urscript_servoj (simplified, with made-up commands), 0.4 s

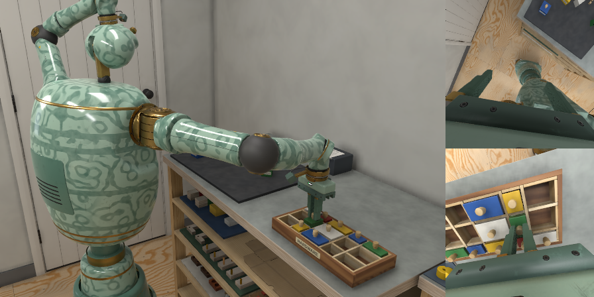R joints 90 92 -97 95 116 -92 -129, 364 -571 73, -1 -1 -100, 35 94 -1, 13. L joints 168 51 -105 110 -94 142 -172, 287 239 485, 10 0 -100, 0 -100 0, 110. Torso joints 335. Base. Camera -637 -1042 680, 72 60 -34, 63 -77 -1
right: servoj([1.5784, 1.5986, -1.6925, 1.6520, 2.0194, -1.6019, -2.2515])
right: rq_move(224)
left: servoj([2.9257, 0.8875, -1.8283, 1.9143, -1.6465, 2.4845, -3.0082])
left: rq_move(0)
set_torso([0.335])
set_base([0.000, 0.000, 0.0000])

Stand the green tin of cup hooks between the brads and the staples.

right: servoj([1.5627, 1.5919, -1.7025, 1.6448, 2.0045, -1.5676, -2.2655])
right: rq_move(254)
set_base([0.000, 0.000, -0.0001])
